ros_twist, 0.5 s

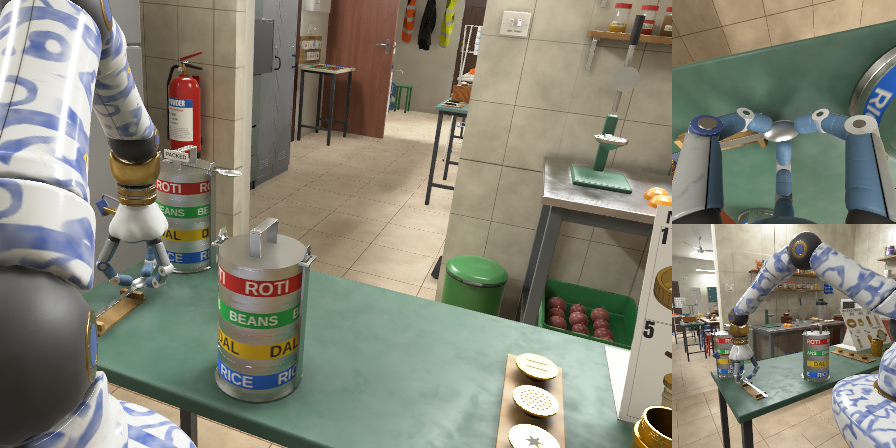R 509 299 19, 0 -1 -100, 79 -62 0, 28, tips 0 -23 133, 18 10 133, -19 10 133. Base. Camera -127 -288 474, 87 33 -37, 39 -92 9

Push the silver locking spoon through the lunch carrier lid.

twist: {linear: {x: 0.000, y: 0.000, z: 0.000}, angular: {x: 0.00, y: 0.00, z: 0.00}}
gripper: {position: 0.024}
thumb: {thumb_x: 0.000, thumb_y: 0.003, thumb_z: -0.001}
index: {index_x: 0.004, index_y: 0.002, index_z: 0.002}
middle: {middle_x: -0.002, middle_y: 0.000, middle_z: 0.000}
cmd_vel: {linear: {x: 0.000, y: 0.000}, angular: {z: 0.000}}
